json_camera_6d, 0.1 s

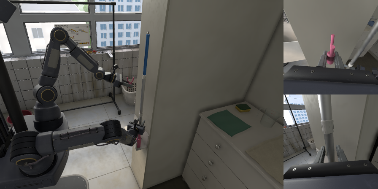R -6 187 1316, 33 -39 86, 94 25 -25, 34. L -74 -65 1277, 89 32 33, 11 55 -83, 21. Base. Camera 1715, 7 -83 -55
{"right": {"position": [-0.006, 0.187, 1.316], "rotation": [0.115, -0.890, -0.442, 0.937, 0.245, -0.249], "gripper": 0.034}, "left": {"position": [-0.074, -0.065, 1.277], "rotation": [0.442, -0.770, -0.460, 0.106, 0.554, -0.825], "gripper": 0.021}, "base": [0.000, 0.000, 0.000]}

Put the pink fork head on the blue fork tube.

{"right": {"position": [-0.003, 0.187, 1.315], "rotation": [0.129, -0.882, -0.454, 0.871, 0.319, -0.372], "gripper": 0.034}, "left": {"position": [-0.065, -0.100, 1.240], "rotation": [0.442, -0.768, -0.463, 0.095, 0.553, -0.828], "gripper": 0.011}, "base": [0.000, 0.000, 0.000]}
